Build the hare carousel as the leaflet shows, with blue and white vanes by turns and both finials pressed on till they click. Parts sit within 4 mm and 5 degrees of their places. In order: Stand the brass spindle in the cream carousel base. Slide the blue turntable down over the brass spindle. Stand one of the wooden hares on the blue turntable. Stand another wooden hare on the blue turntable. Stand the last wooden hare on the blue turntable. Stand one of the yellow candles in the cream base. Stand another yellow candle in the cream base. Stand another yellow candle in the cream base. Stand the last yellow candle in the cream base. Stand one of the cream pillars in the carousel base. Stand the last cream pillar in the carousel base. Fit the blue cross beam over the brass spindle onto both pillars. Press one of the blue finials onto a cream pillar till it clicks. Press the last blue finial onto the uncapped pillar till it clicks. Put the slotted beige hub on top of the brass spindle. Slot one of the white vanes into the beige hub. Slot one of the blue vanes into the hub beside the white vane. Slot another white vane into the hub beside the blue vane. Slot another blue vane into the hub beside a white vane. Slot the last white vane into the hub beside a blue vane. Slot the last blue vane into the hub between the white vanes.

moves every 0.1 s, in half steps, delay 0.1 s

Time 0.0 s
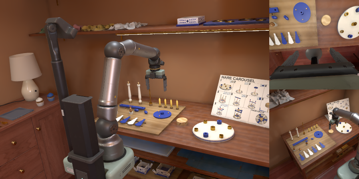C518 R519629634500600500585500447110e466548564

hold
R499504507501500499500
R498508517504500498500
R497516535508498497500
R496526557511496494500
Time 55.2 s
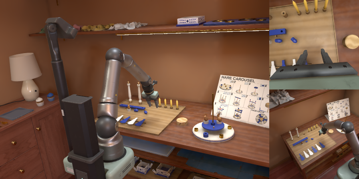C518 R510673675519594530583501444048e460562597

R422508569504502496500
R420510570505502494500
R419508572508502494500
R420508570507502496500
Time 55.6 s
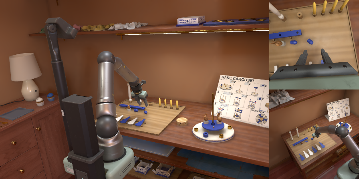C518 R492674691523591533582500443048e447567605

R419510569507502496500
R417510571
R419508569503502497500
R427508563503502497500
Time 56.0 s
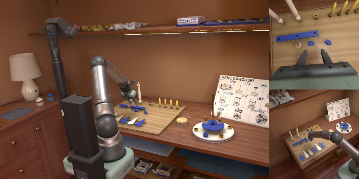C518 R474676706526590536581500441048e433576613

R435508554
R453506541
R468504528
R479502516
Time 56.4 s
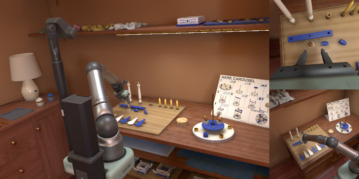C518 R463678715527589536581500441048e427583617

R490500507
R497500503
hold
hold
hold
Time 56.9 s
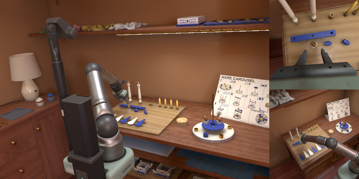C518 R462678717527589537581500441048e427583617

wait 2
R503508503500502500500
R504516507
R509530511
R510540515
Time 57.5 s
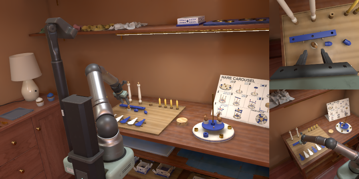C518 R463681718527589536580500440048e427586619

R512544517
R513542518501502501500
R513538515
R509534514
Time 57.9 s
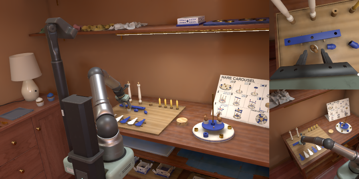C518 R465691722527589536580501440048e429593624

R507528510
R506522508
R504512507
R503506503
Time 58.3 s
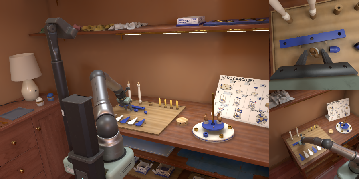C518 R467695724527589536580501440048e431597627

hold
hold
R500500500500500500460
R500500500500500500460
R500500500500500500460
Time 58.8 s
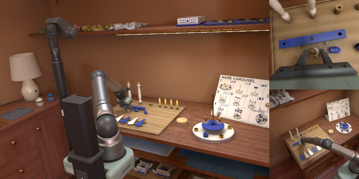C518 R467696724527589536580501440031e431597627

R500500500500500500490
R500500500500500500490
R500500500500500500490
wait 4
R500490500
R500480500
R501474499500496500500
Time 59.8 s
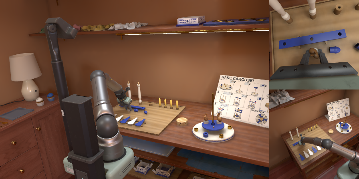C518 R467694724527589537580501440031e431596626

R505472494500494500500
R519462480500490500500
R531458464499484499500
R549462445500480500500
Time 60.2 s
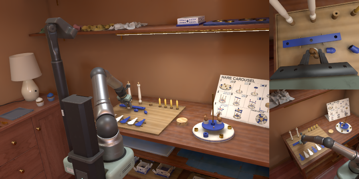C518 R470687721525589538584501445031e435587622

R561472432500478500500
R568480424500480500500
R570486423499480501500
R570490423499480501500
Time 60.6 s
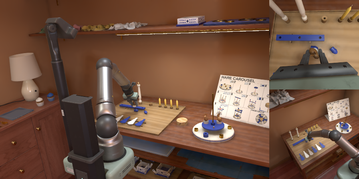C518 R483681705519589542591500459031e451573611

R570490423500480500500
R568492424500482500500
R570492423499482501500
R570492423499480501500
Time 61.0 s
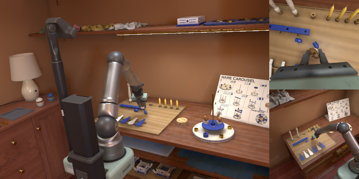C518 R499679688512589544596500473031e470565598

R571490421500480500500
R571492421500480500500
R570492423499482501500
R571492421499482501500e560496430
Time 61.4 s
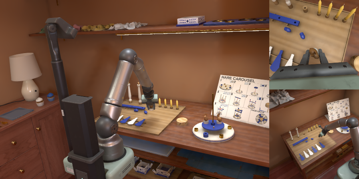C518 R514677671506589545599500488031e488563582

R571492421500480500500
R571492421500480500500
R571492421500482500500
R570492423500482500500
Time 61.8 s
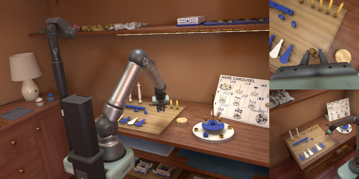C518 R529675654499589545600500502031e499563566

R570492423500480500500
R571492421500480500500
R570492420500482500500
R568492421500482500500
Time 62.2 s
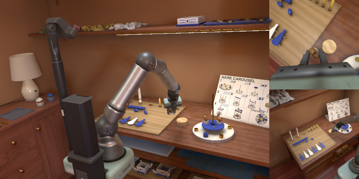C518 R545673637492589545599500517031e506565553

R570492423500480500500
R570492423499480501500
R571492421499482501500
R570492420500482500500
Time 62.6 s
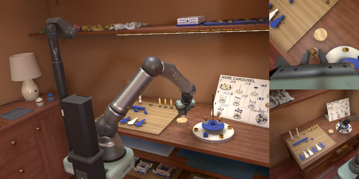C518 R560672619485589543595500532031e513570543

R568494421500480500500
R573494425500480500500
R577498430500480500500
R582506442500478500500
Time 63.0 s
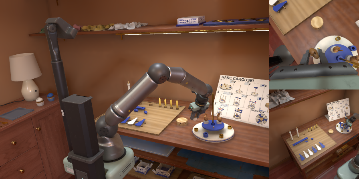C518 R576670602479589540589500545031e520579536

R588514459499476499500
R579520483499480499500
R564522505500484500500
R543520516501488499500
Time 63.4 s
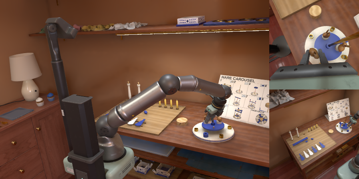C518 R593673595473589536580501559031e532596540

R525516515501494499500
R512506508499498499500
R506504503
R500502503500498500500
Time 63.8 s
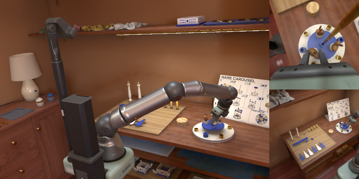C518 R599676597471589535578500563031e535601543

hold
hold
hold
hold
R501508501
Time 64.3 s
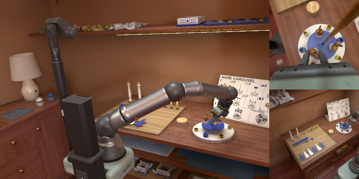C518 R599676598471589535577500564031e535601543

R501516501
R500522503501500501500
R499522501
R500520500
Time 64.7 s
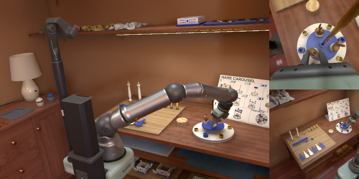C518 R599680598470589535577500564031e536604543

R500516500
R500512500
R500510500
R500508500
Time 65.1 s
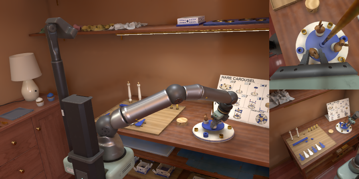C518 R599683598471589535577500564031e536605543

R500506500
hold
hold
hold
R500500500500500500510
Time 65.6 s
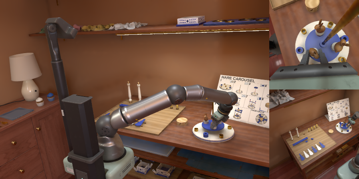C518 R599684598471589535577500564031e536605543

R500500500500500500509
hold
hold
R501494499
R505484494
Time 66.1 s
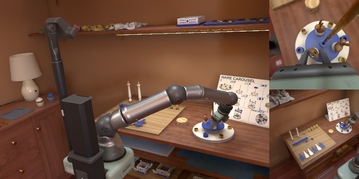C518 R599684598471589535577500564041e536605543

R509468487
R513450480
R506432476500504500500
R493418472501510501500
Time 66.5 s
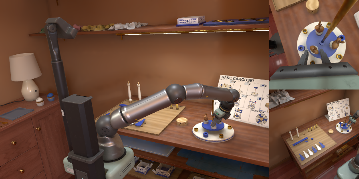C518 R601675595471589536577500563040e535602542

R477410475503516500500
R463406484503520500500
R451414503504522501500
R446432526504524501500
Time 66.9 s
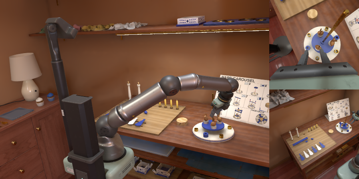C518 R595655591476588541585499553040e524584535

R444458551503526503492
R442484577503524503500
R448506591503522500500
R452518595503520500500
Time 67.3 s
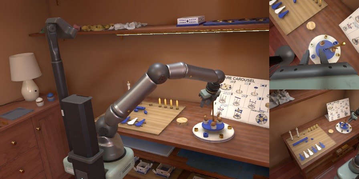C518 R582648604483587547593499536032e514571538

R453524593503518500500
R453526593503518500500
R455524595503518500500
R455524595503518503500
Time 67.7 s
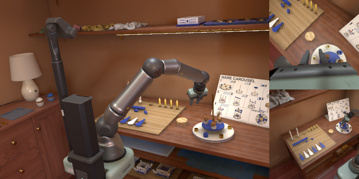C518 R572653625490586550598498522032e510568546

R455526595503518503500
R453526593503518500500
R455526592503518500500
R459526593503520500500
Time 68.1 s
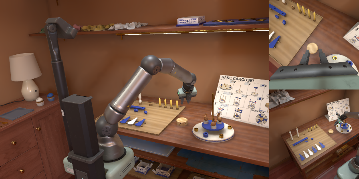C518 R562659645496585553600499508032e509568557

R464526597503520500500
R471526601503520500500
R482530601503520500500
R492530602503520500500
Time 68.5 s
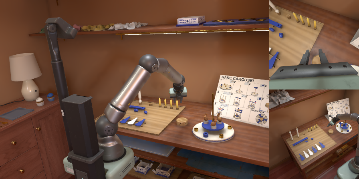C518 R555665667504584555600500493032e507571574

R503530602503518500500
R512530601503518500500
R519530594503518500500
R522524579501516499500
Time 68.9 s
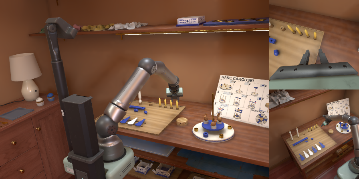C518 R556672690511583555598501479032e505582593

R522518559501512499500
R515512539501508499500
R509508522
R505502510501502499500
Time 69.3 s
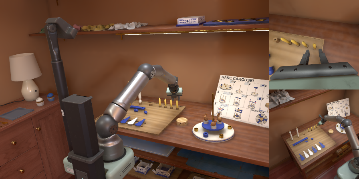C518 R559676701516582554596500471032e504590601

R503502503
hold
hold
hold
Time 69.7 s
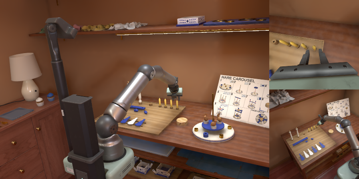C518 R560676702517582555596500471032e504590602

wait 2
R503508506
R505518513
R506530520
R508534524
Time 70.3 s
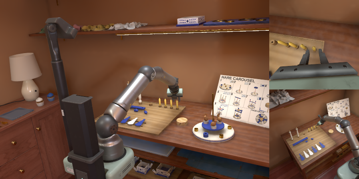C518 R560680705517582555596500471032e505594604

R508534524
R506528520
R503518511
R502508504
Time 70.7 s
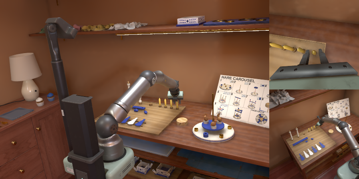C518 R562686709517582555596500471032e506601608

hold
hold
R500500500500500500468
hold
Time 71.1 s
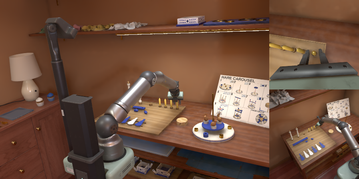C518 R562686709517582555596500471013e506602608

hold
hold
hold
hold
R500488500
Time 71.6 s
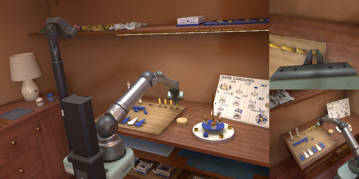C518 R562686709517582555596500471013e506602608

R500478500
R504470493
R511472483
R526470464500502500500
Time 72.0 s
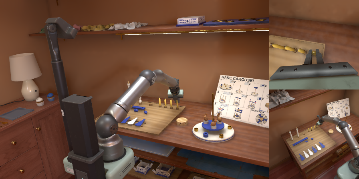C518 R563680707517582555596500471013e506598606

R538472445
R547468429501502501500
R551464419
R555462415500502500500
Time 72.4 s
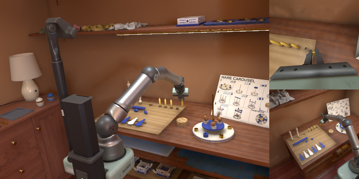C518 R573673692517582555595500469013e510590595

R555464415500504500500
R554464416
R555464415499502501500
R557464416500504500500
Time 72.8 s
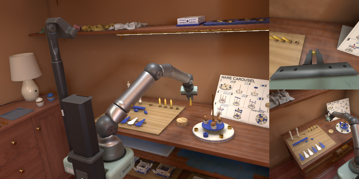C518 R585665674519582554594500467013e514584582

R555464415
R555462415500502500500
R557464416499502501500
R555466418499504501500
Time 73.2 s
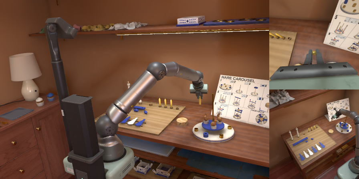C518 R597657655520582554594501465013e517581571

R555464415500504500500
R555462415
R555462415500502500500
R554466416500504500500
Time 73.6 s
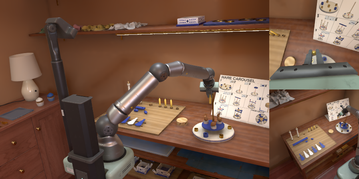C518 R609649636521582553593501463013e520581561

R557468416
R558480415500504500500
R554498416500504500500
R546528428500504500500
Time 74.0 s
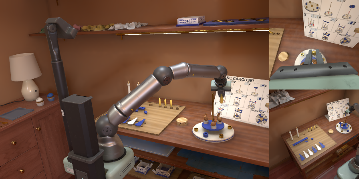C518 R621645617522582553592501460013e525585554

R538558445500504500500
R524582468499504499500
R511596483499504499500
R504590493500504500500
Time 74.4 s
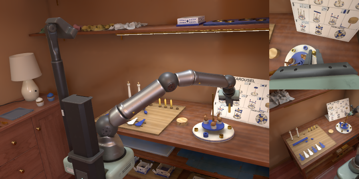C518 R627661609524582552591500458013e530592550

R503574497
R500552500
R499534501500502500500
R500516500
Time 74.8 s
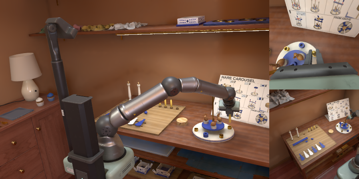C518 R627674609525582552590501456013e532597549

R500508500
hold
hold
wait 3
R499510501
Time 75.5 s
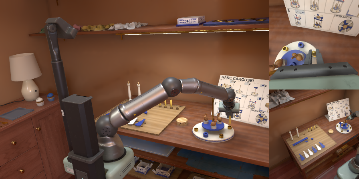C518 R627675609525582552590501456013e532597549

R499520501500500497500
R499524501
R500520500
R500516500
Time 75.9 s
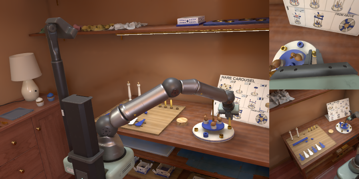C518 R627679609526582552590499456013e533598549

R500514500
R501514499
R501516499
R500510500
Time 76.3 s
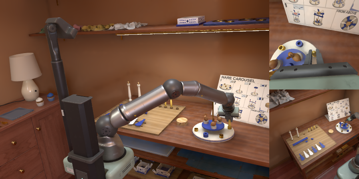C518 R627682609526582552590499456013e534600549

R499506501
hold
hold
hold
R500500500500500500511
